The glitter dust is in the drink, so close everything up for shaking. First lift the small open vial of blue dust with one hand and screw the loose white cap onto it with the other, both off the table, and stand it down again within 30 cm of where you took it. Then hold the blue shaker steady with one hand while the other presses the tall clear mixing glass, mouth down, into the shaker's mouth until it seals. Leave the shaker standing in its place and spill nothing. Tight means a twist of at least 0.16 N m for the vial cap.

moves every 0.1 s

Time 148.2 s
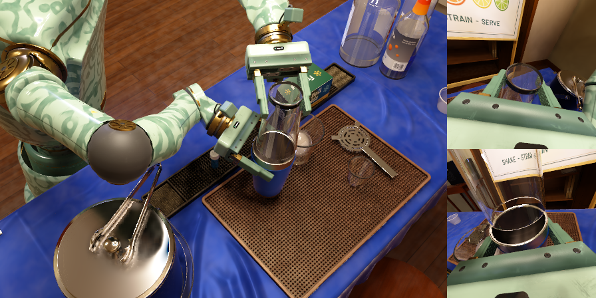C554 R527677370585528456454500411088e459624336 L525636364511528405401499489063e478621476

hold
hold
hold
hold
hold
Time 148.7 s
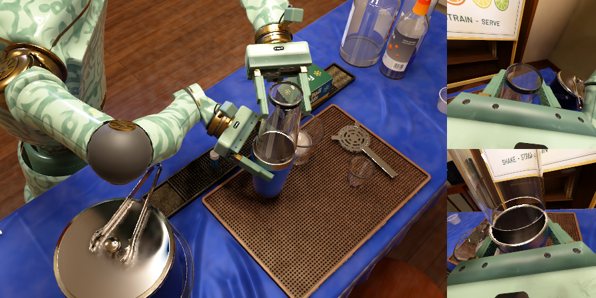C554 R527677370585528456454500411088e459624336 L525636364511528405401499489063e478621476

hold
hold
hold
hold
L495500503497500495500
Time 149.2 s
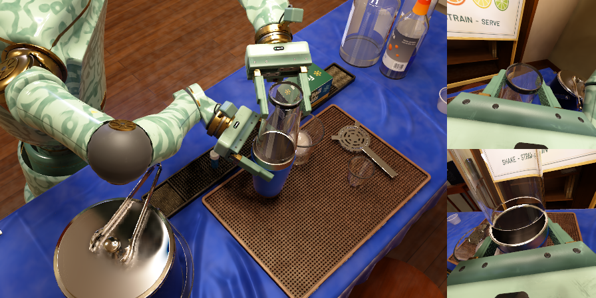C554 R527677370585528456454500411088e459624336 L525636364511528405401499489063e478621476

L492501506495500491500
L490502508494500490500
L490502507495500491500
L492504504497500494500
L496505502
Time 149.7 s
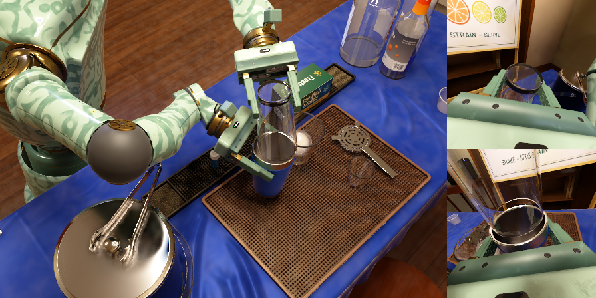C554 R527677370585528456454500411088e459624336 L521638367515519403402513487063e482624486

L497505502
L496503502
L495501502
L495501502
L499502501501500502500
